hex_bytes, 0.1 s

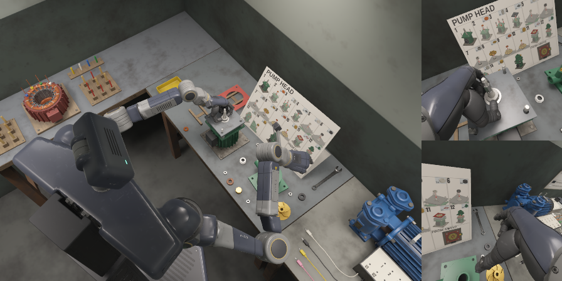R 286 1233 645, 6 96 27, 100 -4 -7, 72, tips 15 -12 123, 15 106 124, 6 43 75, -10 40 66, -21 39 59. L 20 1304 897, 22 92 -31, -81 0 -58, 13, tips 17 -27 107, 17 -65 108, 6 -45 63, -10 -43 56, -22 -42 51. Base. Camera 1466, -3 86 52, 100 3 0

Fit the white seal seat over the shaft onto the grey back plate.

7DF8058457EE7F98515927F986481380079A81A800800800800800800800800800800800800800800800FFF7F68368117F27B9824800800800800800800800800800800800800
